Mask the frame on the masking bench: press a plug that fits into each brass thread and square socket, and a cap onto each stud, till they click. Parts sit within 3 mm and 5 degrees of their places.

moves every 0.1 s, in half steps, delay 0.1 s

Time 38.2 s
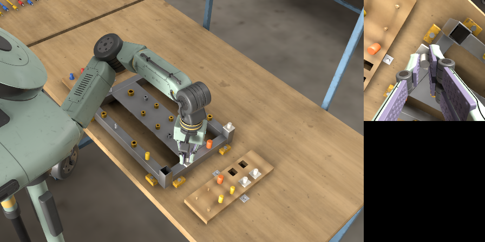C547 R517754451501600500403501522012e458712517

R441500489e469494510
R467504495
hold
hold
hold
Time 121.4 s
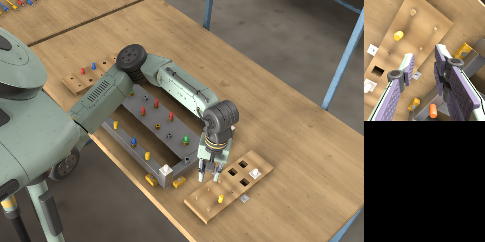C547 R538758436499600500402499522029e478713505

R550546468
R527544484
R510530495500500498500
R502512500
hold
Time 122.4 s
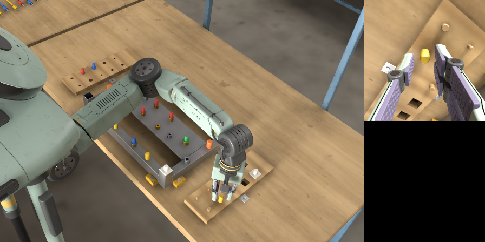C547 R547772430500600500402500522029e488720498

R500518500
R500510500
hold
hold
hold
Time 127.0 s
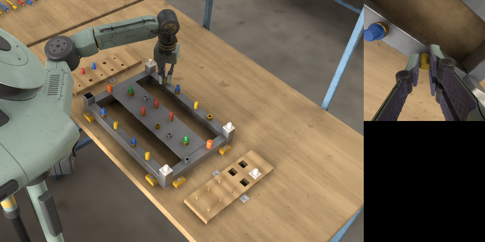C547 R501770556501600501402500522012e416727529

R500508500
R500502500498500500511
R500500500
R500498500500500500500
hold
R500494500500500500503
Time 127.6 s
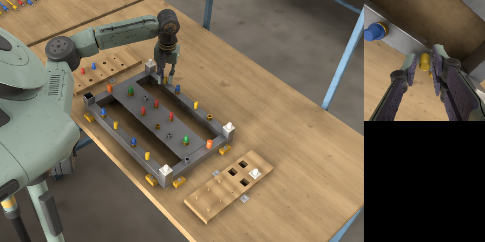C547 R501770556500600500402500522024e416727529

R500474500
R494450502
R465450511e479474492
R429464522e447480488
R404486532e425496488
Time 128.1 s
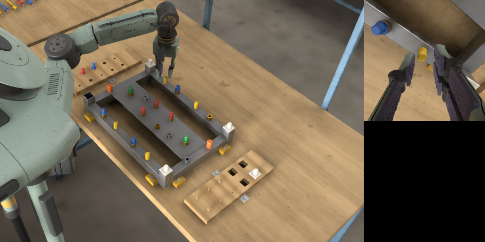C547 R498763557500600500402500522027e415724528

R392500534e415506485
R388508535e414494477
R388510535e419484470
R388508535500500502500e425490470
R388508535e430504471
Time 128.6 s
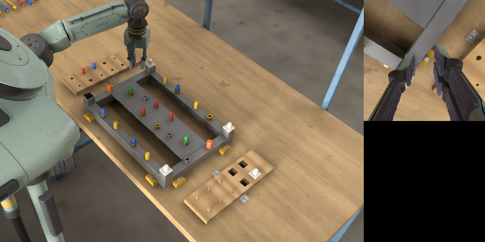C547 R471762565501600500402501522027e394722523

R390508535e436512473
R390508535e442510472
R392508534e448512474
R402512532e456514477
R422516526e464510479
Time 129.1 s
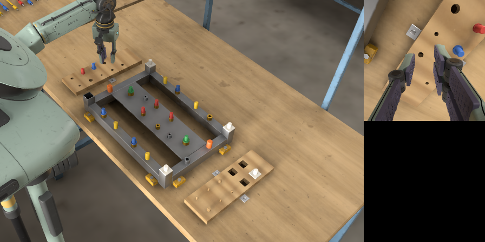C547 R443764574500600500403500522027e377724515

R443518518e475510486
R471510508
hold
R500500500
hold
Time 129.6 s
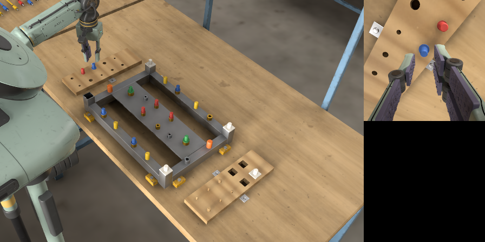C547 R430767578500600500402500522027e372727512

R502504500
R502522500
R502542500
R500546500
R500534500500500500474
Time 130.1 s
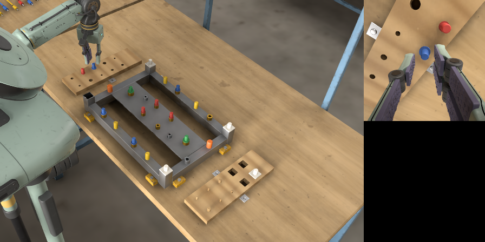C547 R430771578500600500402500522027e371729513

R500520500
hold
R500502500
hold
hold
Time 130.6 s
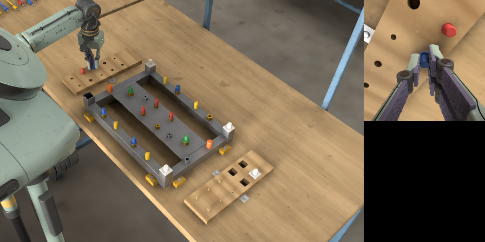C547 R430776578500600500402500522011e370732513

R500476500e502482496
R504452498e508470497
R527444484e514468501
R556456468e518474505
R579472454e525478510
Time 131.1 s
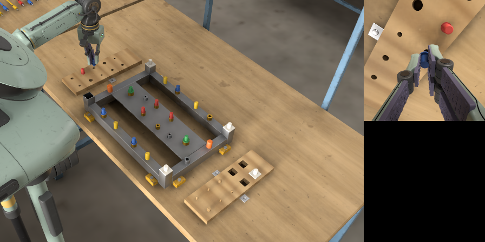C547 R432769577500600500402500522010e372727513

R590484445e529488516
R598490442e536488519
R596492442e540486519
R596490442e546486521
R596490442e550486520
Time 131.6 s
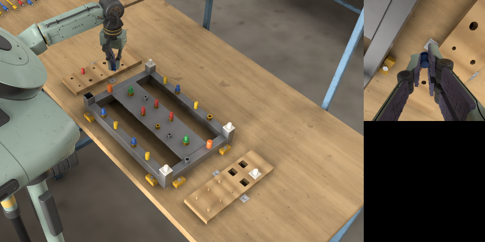C547 R455764563499600500402499522010e380722517

R598490442e556484522
R598492442e560482519
R596492442
R594492443
R596490442e573486514
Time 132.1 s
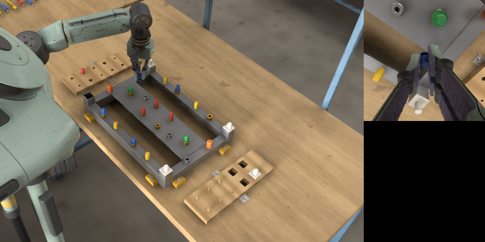C547 R483761547499600500402499522010e400718523

R598490442e579484512
R598490442e581482508
R598490442e585486505
R596492442e586486499
R596492442e588488495
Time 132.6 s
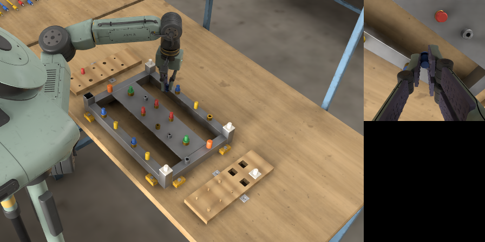C547 R508759532499600500402499522010e422713525

R598490440e592490491
R598490440e593492487
R592492445e589496483
R584496451e581496480
R567502461
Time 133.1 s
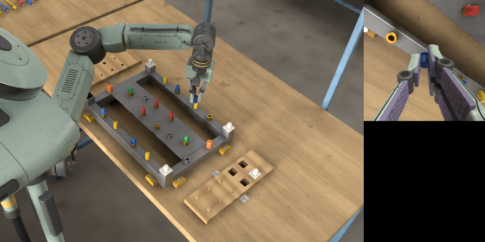C547 R530757518499600500402499522010e442711522

R550508470
R527508484
hold
hold
hold
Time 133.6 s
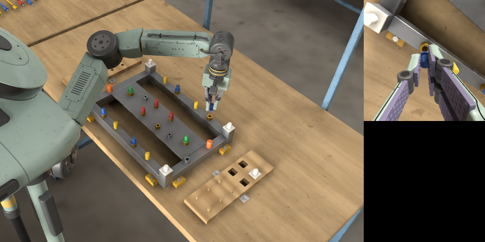C547 R541758511500600500402500522010e453712519

hold
R500522500
R500544500
R500550500
R500540500e494514506
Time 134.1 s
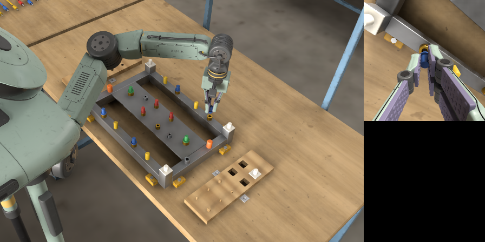C547 R541762511500600500402500522010e452714520

R500536500e494510504
R500534500
R500532500
hold
hold
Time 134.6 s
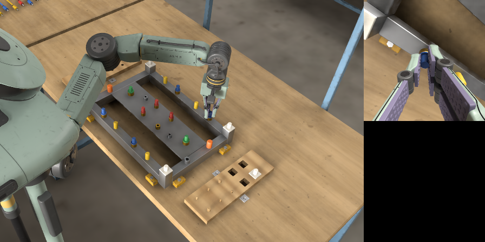C547 R541767511501600500402501522009e452716521

R500516500
R500504500498500502512
R500500500
hold
hold
R500494500500500500506
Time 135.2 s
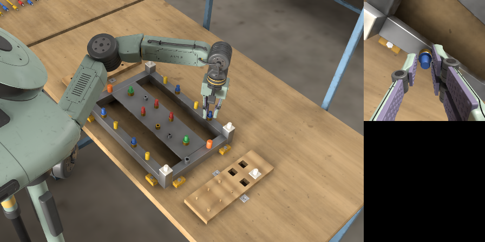C547 R541768511500600500402500522022e452717521

R500474502
R502448498
R511430483e514464479
R523432464
R539456439
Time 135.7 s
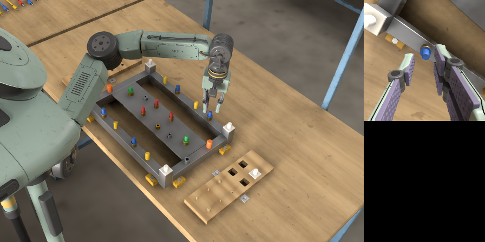C547 R542758510500600499402500522028e453712519

R554484418
R561508407e567498463
R561522407e565500461
R559528409
R559528409
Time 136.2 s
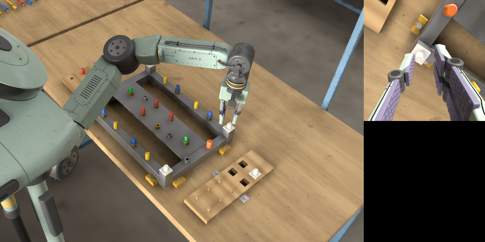C547 R555754490499600500402499522028e468710510

R559530409
R557528411e562512449
R555530413e560512445
R554528420e556514445
R541528437
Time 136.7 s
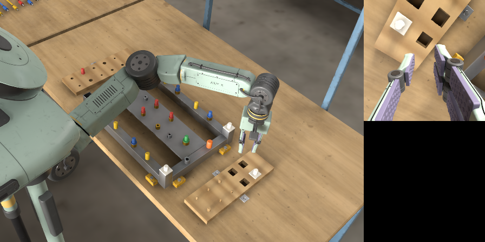C547 R570762467499600500402499522028e486714497

R529526456
R514518479
hold
hold
hold
